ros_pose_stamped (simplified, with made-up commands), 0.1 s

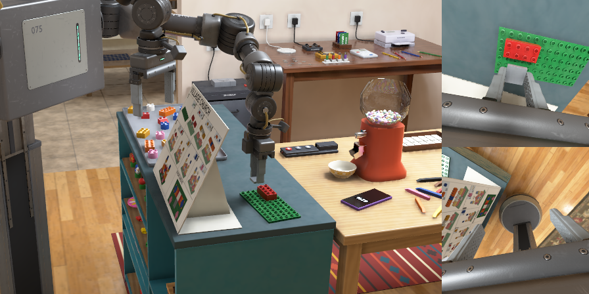R 456 -38 363, 0 0 -100, 0 -100 0, 110. L 542 325 71, -1 0 -100, 78 -63 -1, 31. Base. Camera 1295 -1184 803, -47 81 -36, 86 51 2
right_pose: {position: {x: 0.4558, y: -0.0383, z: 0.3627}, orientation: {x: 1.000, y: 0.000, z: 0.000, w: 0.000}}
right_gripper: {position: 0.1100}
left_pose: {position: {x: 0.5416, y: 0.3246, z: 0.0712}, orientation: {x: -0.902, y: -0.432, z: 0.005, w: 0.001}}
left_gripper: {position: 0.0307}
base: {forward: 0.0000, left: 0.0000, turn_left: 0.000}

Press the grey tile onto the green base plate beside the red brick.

right_pose: {position: {x: 0.4556, y: -0.0380, z: 0.3627}, orientation: {x: 1.000, y: 0.000, z: 0.000, w: 0.000}}
left_pose: {position: {x: 0.5666, y: 0.3036, z: 0.0630}, orientation: {x: -0.898, y: -0.440, z: -0.001, w: 0.002}}
left_gripper: {position: 0.0000}
